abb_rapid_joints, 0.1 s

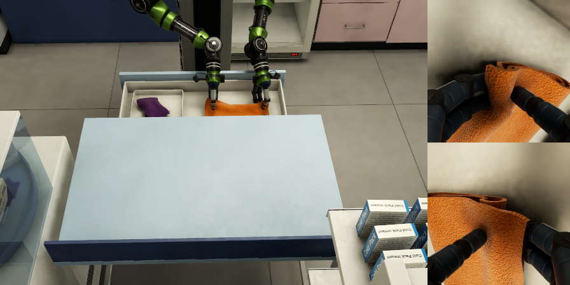R joints -49 -17 90 -65 -58 -88, 376 -70 33, 33 -8 -94, -92 21 -34, 16, tips 0 -20 144, 12 13 146, -12 13 146. L joints -25 -20 93 -57 -29 -102, 419 126 35, 33 -7 -94, 93 18 31, 17, tips 0 20 144, 12 -13 146, -12 -14 146. Torso joints 658. Base. Camera 1758 -389 1433, -64 15 -76, 22 97 0
T_ROB_R: MoveAbsJ [-49.3,-17.3,90.1,-64.6,-57.7,-88.2], vmax, fine, tool0;
T_ROB_R: g_MoveTo 16.2;
T_ROB_R: Set_thumb [0.0,-20.4,144.0];
T_ROB_R: Set_index [11.5,12.7,146.0];
T_ROB_R: Set_middle [-11.5,13.2,146.1];
T_ROB_L: MoveAbsJ [-24.6,-20.5,92.9,-56.9,-29.4,-102.3], vmax, fine, tool0;
T_ROB_L: g_MoveTo 17.0;
T_ROB_L: Set_thumb [0.0,20.2,144.1];
T_ROB_L: Set_index [11.5,-13.3,146.1];
T_ROB_L: Set_middle [-11.5,-14.4,146.0];
Set_torso [657.6];
Set_base [0.0,0.0,0.0];

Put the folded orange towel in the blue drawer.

T_ROB_R: MoveAbsJ [-49.1,-18.4,93.8,-59.5,-58.5,-92.7], vmax, fine, tool0;
T_ROB_R: g_MoveTo 52.3;
T_ROB_R: Set_thumb [0.0,-34.6,145.7];
T_ROB_R: Set_index [11.5,33.0,146.6];
T_ROB_R: Set_middle [-11.5,34.7,146.5];
T_ROB_L: MoveAbsJ [-24.7,-21.5,96.3,-49.5,-32.3,-110.3], vmax, fine, tool0;
T_ROB_L: g_MoveTo 53.6;
T_ROB_L: Set_thumb [0.0,34.9,145.1];
T_ROB_L: Set_index [11.5,-34.5,146.1];
T_ROB_L: Set_middle [-11.5,-35.4,146.1];
Set_base [-0.1,0.0,0.0];
